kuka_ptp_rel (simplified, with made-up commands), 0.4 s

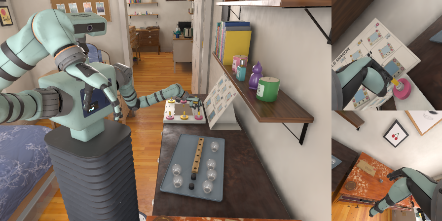R joints 98 89 -49 100 132 -116 75, 453 -330 494, 0 0 -100, 100 0 0, 81, tips 13 -10 103, 18 89 104, 3 90 105. L joints -12 28 40 110 58 -66 18, 355 579 84, 34 7 -94, -84 -42 -34, 0, tips 18 -38 68, 15 -40 105, 5 -36 62. Torso joints 300. Base. Camera 810 -661 713, -44 79 -43, 88 48 -2

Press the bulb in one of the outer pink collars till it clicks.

R: PTP_REL {A1 0.26, A2 -0.60, A3 -0.21, A4 -0.29, A5 -0.17, A6 -0.28, A7 0.31}
L: PTP_REL {A1 0.23, A2 -0.77, A3 -0.72, A4 -2.02, A5 -0.75, A6 2.32, A7 -2.20}
